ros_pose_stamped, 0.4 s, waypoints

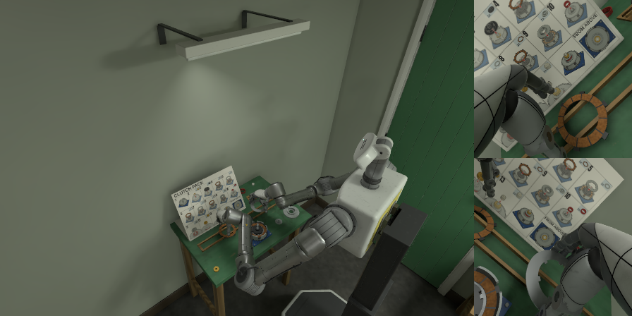R 587 19 121, 2 -3 -100, 100 1 2, 97, tips 9 -5 134, 25 106 136, 6 108 135, -11 106 131. L 649 237 82, 5 4 -100, -95 31 -3, 104, tips 9 10 133, 25 -111 135, 7 -113 136, -11 -43 71. Camera -149 935 1377, 56 -56 -61, -71 -70 -1
right_pose: {position: {x: 0.5870, y: 0.0194, z: 0.1212}, orientation: {x: 0.703, y: 0.711, z: -0.001, w: 0.017}}
right_gripper: {position: 0.0967}
right_thumb: {thumb_x: 0.0094, thumb_y: -0.0055, thumb_z: 0.1338}
right_index: {index_x: 0.0247, index_y: 0.1064, index_z: 0.1356}
right_middle: {middle_x: 0.0064, middle_y: 0.1084, middle_z: 0.1352}
right_ring: {ring_x: -0.0113, ring_y: 0.1062, ring_z: 0.1309}
left_pose: {position: {x: 0.6488, y: 0.2369, z: 0.0819}, orientation: {x: -0.587, y: 0.809, z: 0.002, w: 0.030}}
left_gripper: {position: 0.1037}
left_thumb: {thumb_x: 0.0088, thumb_y: 0.0100, thumb_z: 0.1330}
left_index: {index_x: 0.0254, index_y: -0.1112, index_z: 0.1353}
left_middle: {middle_x: 0.0072, middle_y: -0.1127, middle_z: 0.1357}
left_ring: {ring_x: -0.0108, ring_y: -0.0435, ring_z: 0.0711}

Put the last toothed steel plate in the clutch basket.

right_pose: {position: {x: 0.5262, y: 0.0937, z: 0.1213}, orientation: {x: 0.592, y: 0.805, z: -0.008, w: 0.019}}
right_gripper: {position: 0.0818}
right_thumb: {thumb_x: 0.0092, thumb_y: 0.0009, thumb_z: 0.1353}
right_index: {index_x: 0.0246, index_y: 0.1042, index_z: 0.1360}
right_middle: {middle_x: 0.0064, middle_y: 0.1073, middle_z: 0.1353}
right_ring: {ring_x: -0.0112, ring_y: 0.1037, ring_z: 0.1313}
left_pose: {position: {x: 0.6488, y: 0.2370, z: 0.0820}, orientation: {x: -0.587, y: 0.809, z: 0.002, w: 0.031}}
left_gripper: {position: 0.1036}
left_thumb: {thumb_x: 0.0092, thumb_y: 0.0100, thumb_z: 0.1334}
left_index: {index_x: 0.0255, index_y: -0.1125, index_z: 0.1351}
left_middle: {middle_x: 0.0072, middle_y: -0.1120, middle_z: 0.1356}
left_ring: {ring_x: -0.0108, ring_y: -0.0435, ring_z: 0.0712}
